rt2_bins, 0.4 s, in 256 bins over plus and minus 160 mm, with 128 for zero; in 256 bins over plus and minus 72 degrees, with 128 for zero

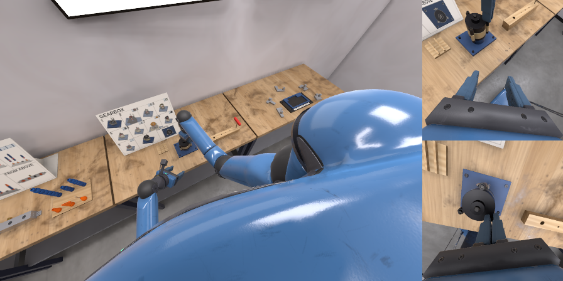R 556 -124 110, 0 0 -100, 41 -91 0, 7. L 394 19 136, 39 -52 -76, -80 -60 0, 60. Base. Camera 90 -32 881, 45 -24 -86, -47 -88 0

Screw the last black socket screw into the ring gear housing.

0 128 127 128 128 128 128 195 128 128 128 128 128 128 93 128 128 128
